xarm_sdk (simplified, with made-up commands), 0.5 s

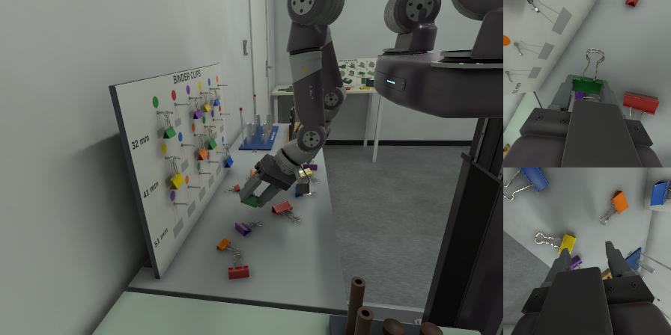R 332 -227 91, 43 -21 -88, 87 -16 46, 67. L 446 44 64, 66 4 -75, -64 -50 -58, 50. Base. Camera 310 678 425, 19 -90 -39, -98 -19 -5
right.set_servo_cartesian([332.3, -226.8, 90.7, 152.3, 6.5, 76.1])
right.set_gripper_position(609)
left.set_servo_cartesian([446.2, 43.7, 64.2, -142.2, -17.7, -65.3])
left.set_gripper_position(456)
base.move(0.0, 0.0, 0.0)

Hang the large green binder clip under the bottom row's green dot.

right.set_servo_cartesian([303.6, -220.0, 68.9, 173.6, 24.0, 118.3])
left.set_servo_cartesian([499.6, 15.4, 64.2, -162.3, -51.9, -22.5])
left.set_gripper_position(365)
